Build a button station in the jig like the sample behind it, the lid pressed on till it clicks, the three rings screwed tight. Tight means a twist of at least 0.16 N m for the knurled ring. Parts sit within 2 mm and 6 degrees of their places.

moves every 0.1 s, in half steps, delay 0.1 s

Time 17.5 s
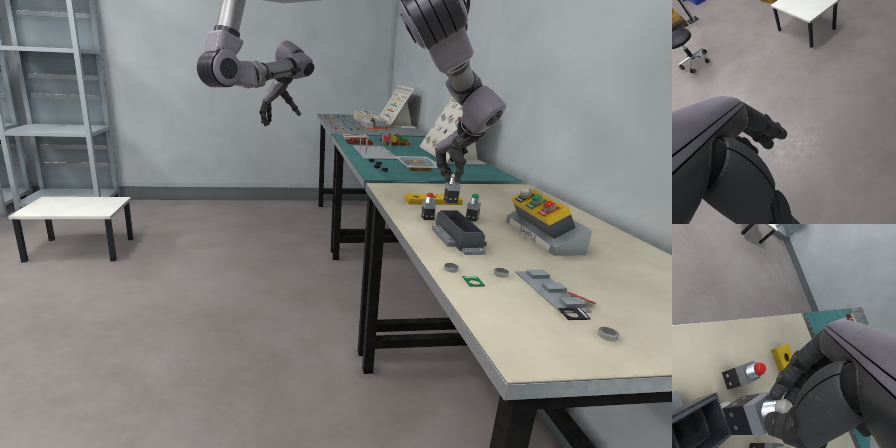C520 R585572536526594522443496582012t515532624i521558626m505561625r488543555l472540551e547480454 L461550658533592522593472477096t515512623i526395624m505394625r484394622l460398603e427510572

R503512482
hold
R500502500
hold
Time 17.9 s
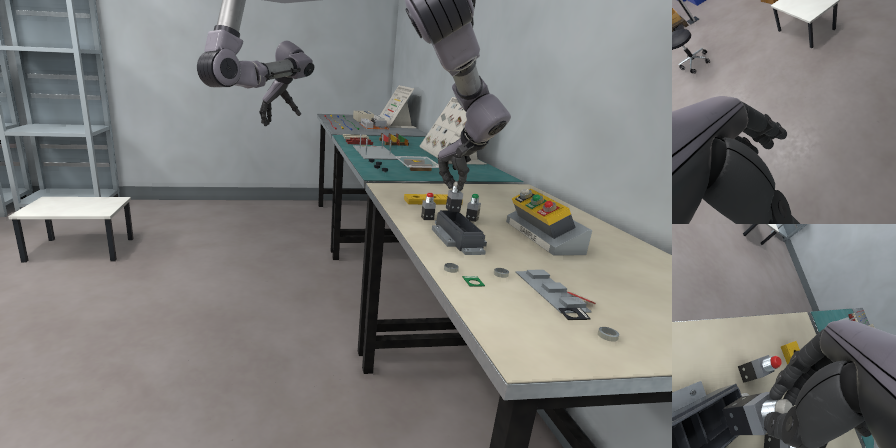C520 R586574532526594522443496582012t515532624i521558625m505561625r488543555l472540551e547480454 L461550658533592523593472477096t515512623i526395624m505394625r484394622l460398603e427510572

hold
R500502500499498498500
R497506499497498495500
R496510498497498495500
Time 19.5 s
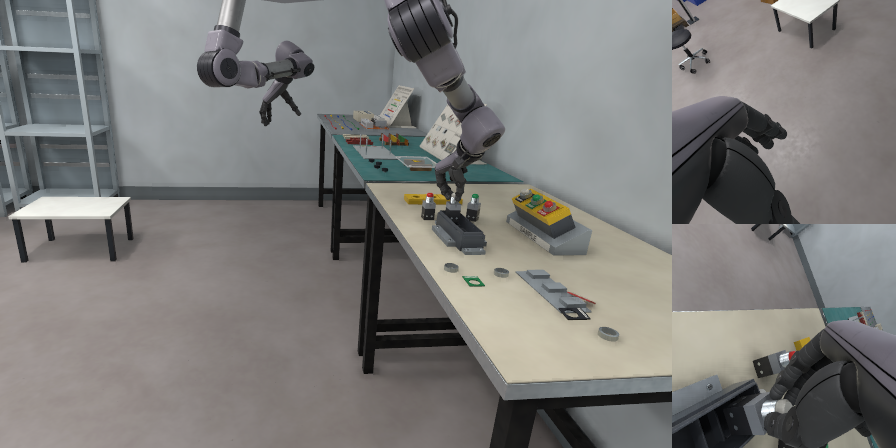C520 R585582532529593521442500582012t515532624i521558625m505561625r488543555l472540551e541488459 L461550658533592523593472477096t515512623i526395624m505394625r484394622l460398603e427510572

R500512500
R500512500
R500510500
R500510500
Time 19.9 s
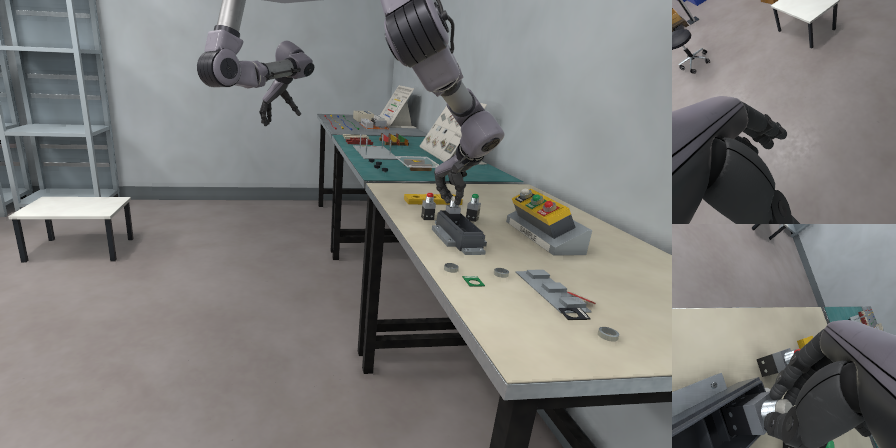C520 R585584532529593521442500582012t515532624i521558625m505561625r488543555l472540551e540489460 L461550658533592523593472477096t515512623i526395624m505394625r484394622l460398603e427510572

R500512500
R500512500
R500512500
R500510500
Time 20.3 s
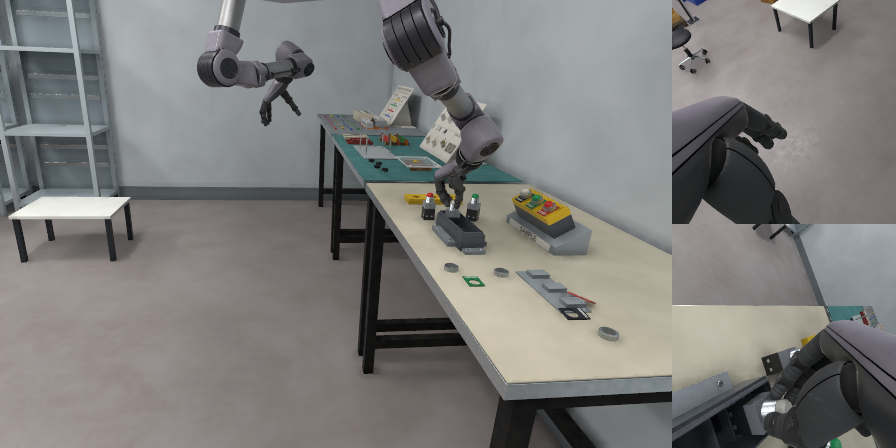C520 R585586532529593521442500582012t515532624i521558625m505561625r488543555l472540551e539491462 L461550658533592523593472477096t515512623i526395624m505394625r484394622l460398603e427510572

R500498500t500510497i500498499m500494497
Rt500511497
hold
Rt500510497i500497499m500493497
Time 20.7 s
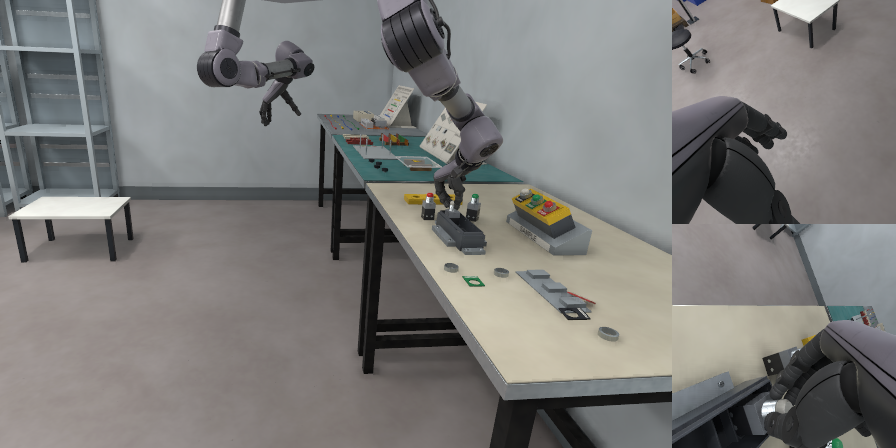C520 R585587532529593521442500582012t515532624i521558625m505561625r488543555l472540551e539492462 L461550658533592522593472477096t515512623i526395624m505394625r484394622l460398603e427510572

R500500500
hold
Rt500507498i500498500m500495498
Rt500502500i500499500m500498500
Rt500499500i500501500m500501500
hold
Rt500499500i500501500m500501500
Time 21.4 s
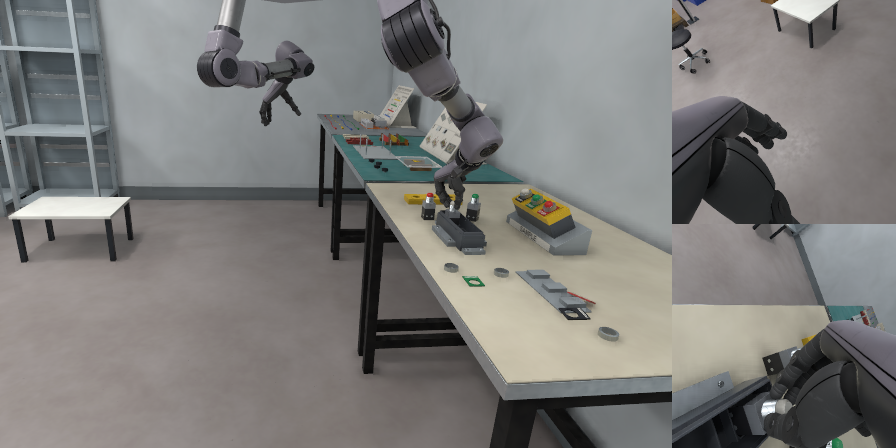C520 R585587532529593521442500582015t515531624i522559625m505563625r488543555l472540551e539491462 L461550658533592523593472477096t515512623i526395624m505394625r484394622l460398603e427510572

Ri500502500m500501500
Rt500497500i500504500m500503500
Rt500493500i501509500m500508500r500499503l500499502
Rt500490500i501511500m500510500r500499505l501498505
Rt500490500i501512500m500510500r500499506l501497506
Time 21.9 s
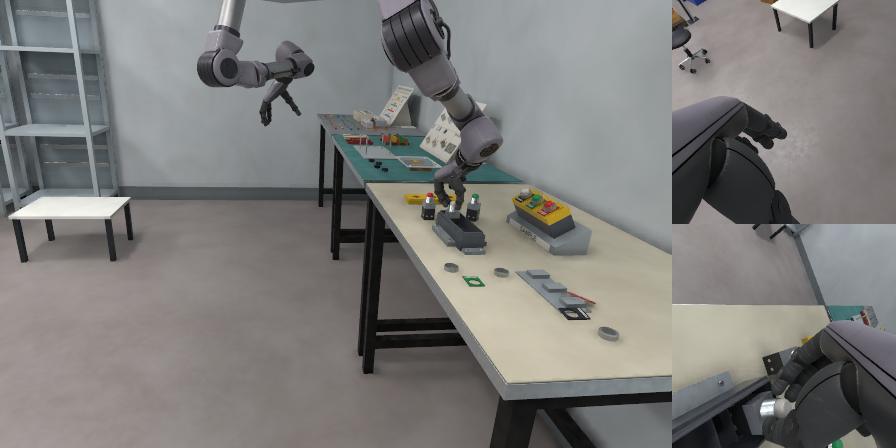C520 R585587532529593521442500582025t515526624i522565625m505568625r488542557l472539552e539492462 L461550658533592523593472477096t515512623i526395624m505394625r484394622l460398603e427510572

Rt500494500m500506500r500499505l500499505
Rr500499505l500500504
Rr500499504
Rr500499503
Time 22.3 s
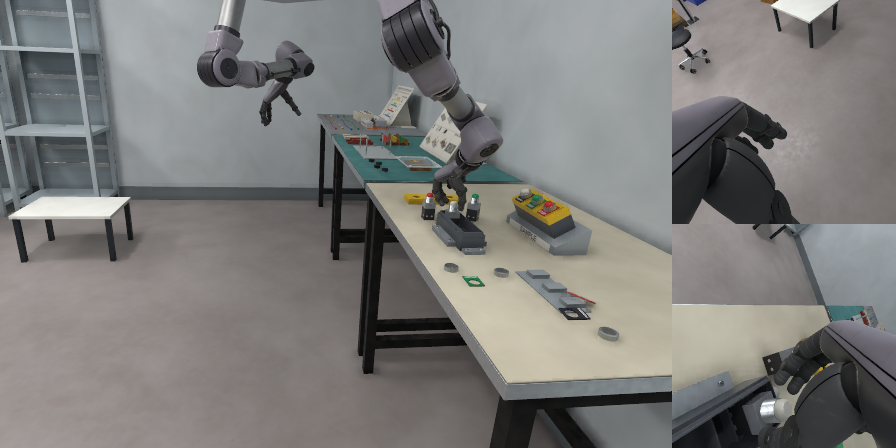C520 R585587532529593521442500582042t515518624i523575625m505576625r489541564l473538558e539492462 L461550658533592523593472477096t515512623i526395624m505394625r484394622l460398603e427510572

Rl500500501
hold
R500498500
R500490500
R501478502
R508462509496496498500
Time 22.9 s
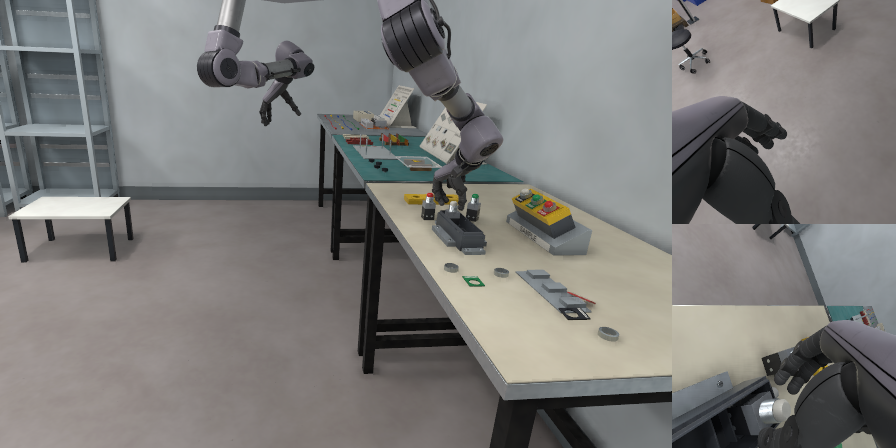C520 R585586532529593521442500582042t515518624i523575625m505576625r489540566l473538560e539491461 L461550658533592523593472477096t515512623i526395624m505394625r484394622l460398603e427510572

R518452522490492495500
R536460541489486493500
R550474556490478492500
R554486558496474493500
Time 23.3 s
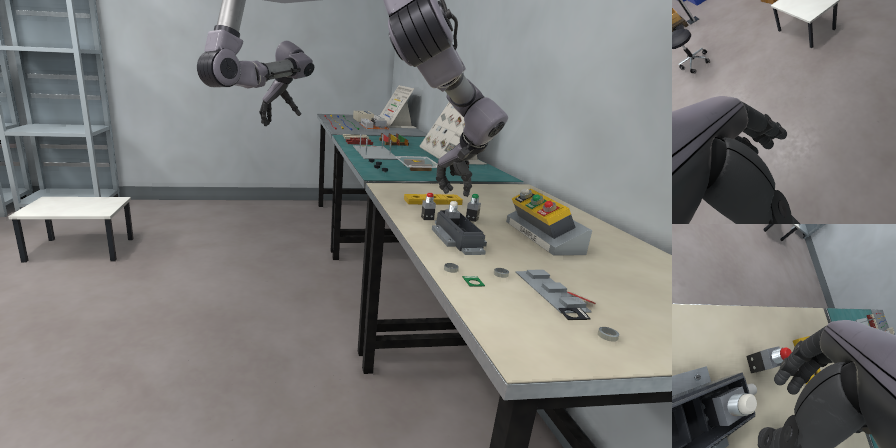C520 R589577536531593517437506578042t515518624i523575625m505576625r489540566l473538560e542490461 L461550658533592522593472477096t515512623i526395624m505394625r484394622l460398603e427510572

R553494554501474494500
R544502543508478497500
R533502534514484500500
R523500521513490501500
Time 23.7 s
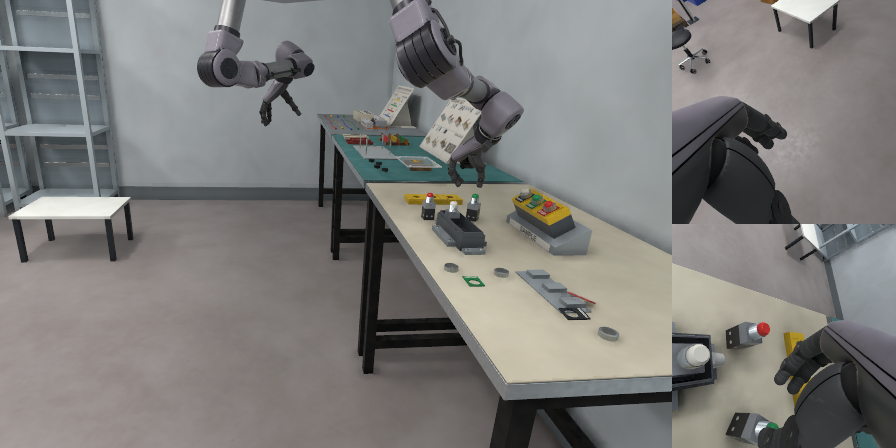C520 R600576548531592524425509565042t515518624i523575625m505576625r489540566l473538560e549499474 L461550658533592523593472477096t515512623i526395624m505394625r484394622l460398603e427510572

R515498512508494502500
R507500507506498501500
hold
hold
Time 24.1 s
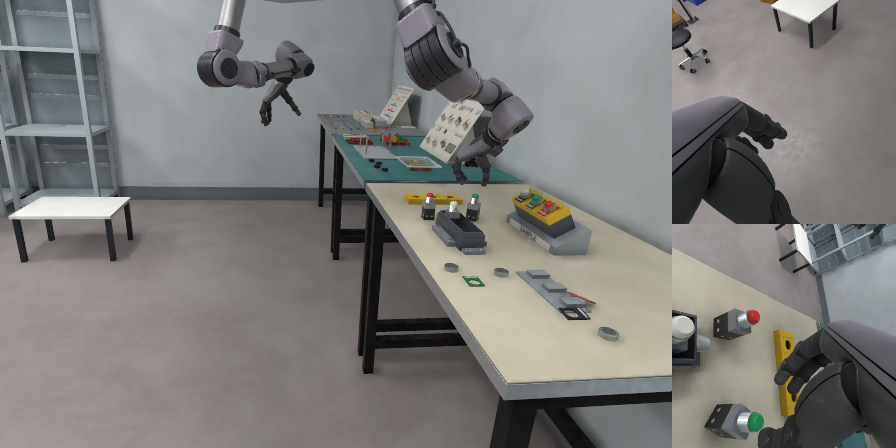C520 R604576552529590532421503562042t515518624i523575625m505576625r489540566l473538560e552500478 L461550658533592523593472477096t515512623i526395624m505394625r484394622l460398603e427510572

hold
R506508506498500501500
R512518511498500504500
R518528517497500507500
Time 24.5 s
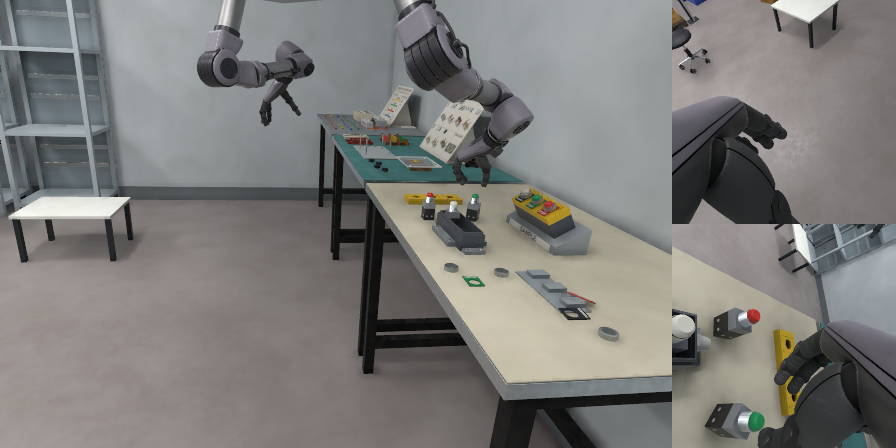C520 R604576552528591532421503562042t515518624i523575625m505576625r489540566l473538560e553500479 L461550658533592522593472477096t515512623i526395624m505394625r484394622l460398603e427510572

R519534519495500508500
R514536515497500507500
R505536508
R501530502
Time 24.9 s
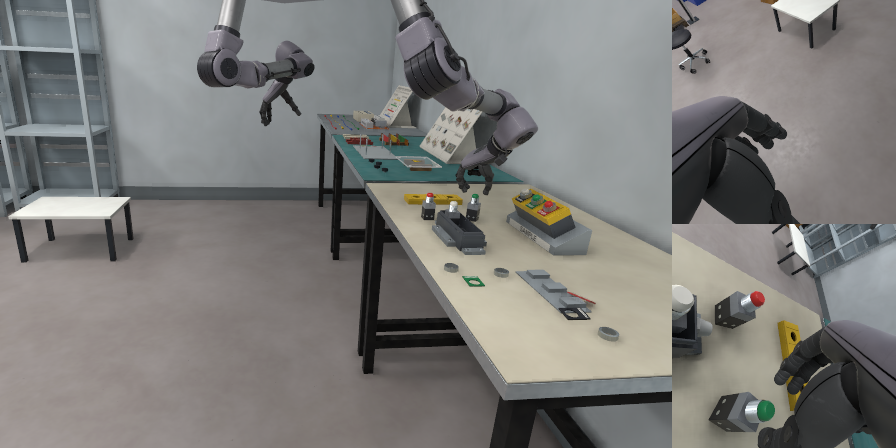C520 R607583556524592530421500562042t515518624i523575625m505576625r489540566l473538560e555505490 L461550658533592523593472477096t515512623i526395624m505394625r484394622l460398603e427510572

R500522500
R500512500
hold
hold
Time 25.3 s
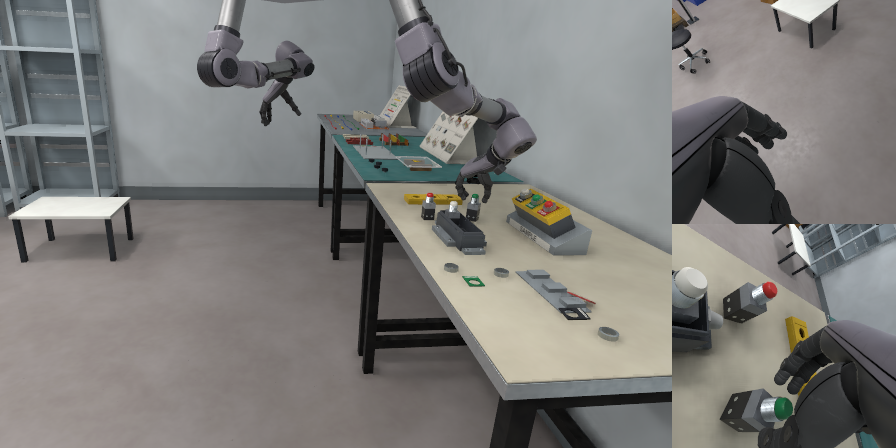C520 R607588556523593530421500562042t515518624i523575625m505576625r489540566l473538560e555506494 L461550658533592523593472477096t515512623i526395624m505394625r484394622l460398603e427510572

hold
Rt500504500i500497500m500496500
Rt500507500i499493500m500493500
Rt500510500i499490500m500490500
Rt500511500i499489500m500489500
Rt500511500i499489500m500489500
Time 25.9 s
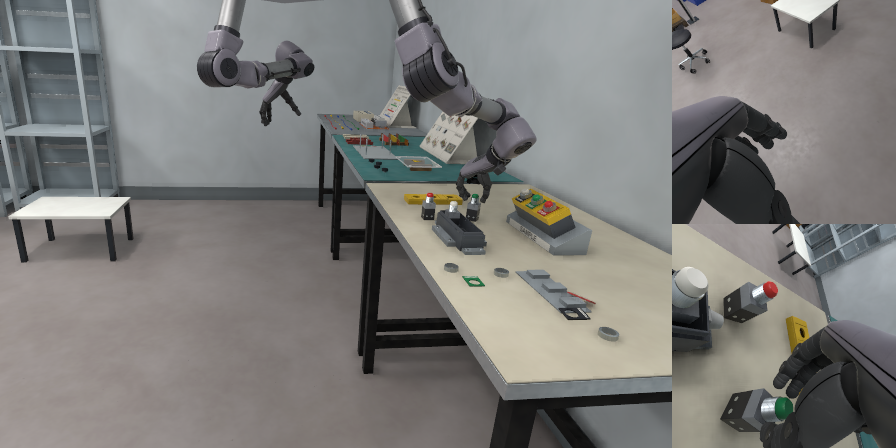C520 R607588556523593530421500562026t515526624i522567625m505567626r489540566l473538560e555506494 L461550658533592523593472477096t515512623i526395624m505394625r484394622l460398603e427510572

Rt500506500i500495500m500494500
Rt500498500i500497500m500499500
Rt501506498i500498499m500497498
Rt501512496i500496498m500495497r500500497l500500497
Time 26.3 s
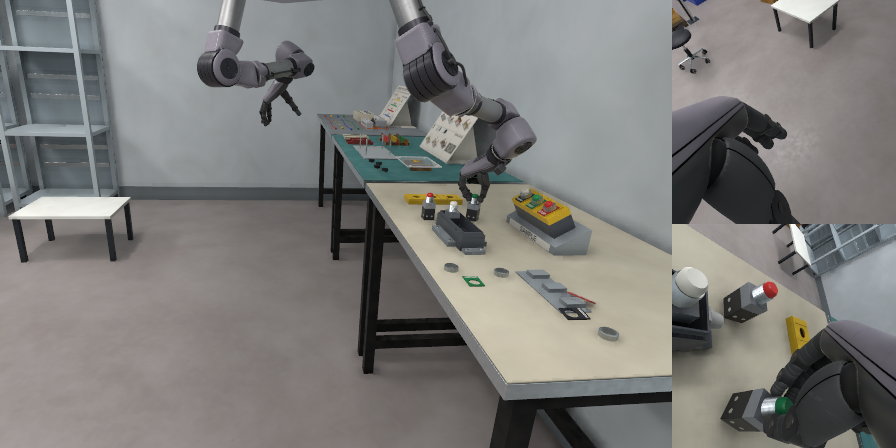C520 R607588556523593530421500562017t515530625i522561626m505562626r489540566l473538560e555506494 L461550658533592523593472477096t515512623i526395624m505394625r484394622l460398603e427510572

Rt501517495i500494498m500493497
Rt501515495r500500497
Rt501514496i499493498m500493497r500500497l500500498
Rm500492497l500500498
